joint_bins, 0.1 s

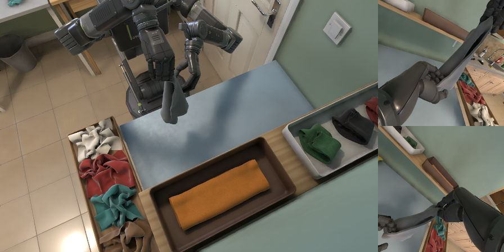R joints 137 11 -79 60 -108 94 -139, 591 -61 455, 24 -13 -96, 97 4 24, 0, tips 16 43 125, 24 53 127, 2 49 126, -12 46 122, -28 49 109. L joints 78 26 -40 116 49 -77 103, 530 -12 283, 17 -86 -48, -98 -19 0, 26, tips 15 -27 124, 21 -67 125, 4 -67 125, -12 -68 122, -27 -70 109. Torso joints 194. Base. Camera 1006 -176 1043, -36 16 -92, 45 89 -3

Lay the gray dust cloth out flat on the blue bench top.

128 128 128 128 128 128 128 0 128 128 128 128 128 128 128 128 128 128 128 128 128 128 128 128 127 127 128 127 128 128 68 128 128 128 128 128 128 128 128 128 128 128 128 128 128 128 128 128 128 128
